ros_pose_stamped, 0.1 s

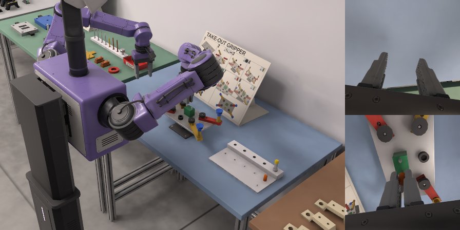R 494 -73 989, 0 0 -100, -100 1 0, 12. L 504 242 970, 0 0 -100, -94 34 0, 52. Base. Camera -562 -1171 1938, 55 62 -56, 75 -66 1
right_pose: {position: {x: 0.4941, y: -0.0725, z: 0.9886}, orientation: {x: -0.704, y: 0.710, z: 0.002, w: 0.001}}
right_gripper: {position: 0.0116}
left_pose: {position: {x: 0.5042, y: 0.2418, z: 0.9705}, orientation: {x: -0.575, y: 0.818, z: -0.001, w: 0.001}}
left_gripper: {position: 0.0521}
base: {forward: 0.0000, left: 0.0000, turn_left: 0.000}

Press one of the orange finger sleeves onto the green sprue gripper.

right_pose: {position: {x: 0.4943, y: -0.0725, z: 0.9854}, orientation: {x: -0.704, y: 0.710, z: 0.002, w: 0.001}}
right_gripper: {position: 0.0003}
left_pose: {position: {x: 0.5041, y: 0.2418, z: 0.9706}, orientation: {x: -0.575, y: 0.818, z: -0.001, w: 0.001}}
base: {forward: 0.0002, left: 0.0001, turn_left: 0.000}
